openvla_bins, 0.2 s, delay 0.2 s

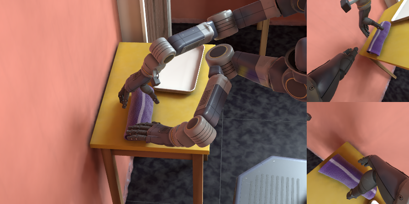R -46 3 1690, 17 70 69, -98 10 14, 96, tips 15 -12 123, 21 106 124, 4 106 125, -13 107 122, -28 105 102. L 11 150 1501, -19 67 71, 77 56 -32, 30, tips 55 -103 75, 27 -143 97, 4 -154 102, -17 -145 97, -40 -123 85. Base. Camera 2008, -7 -71 -70

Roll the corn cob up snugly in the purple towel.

128 128 128 128 128 128 255 128 128 128 128 128 128 128 128 128 128 128 128 128 128 128 128 128 128 128 128 128 80 128 128 128 128 128 128 128 128 128 128 128 128 128 128 128 128 128 128
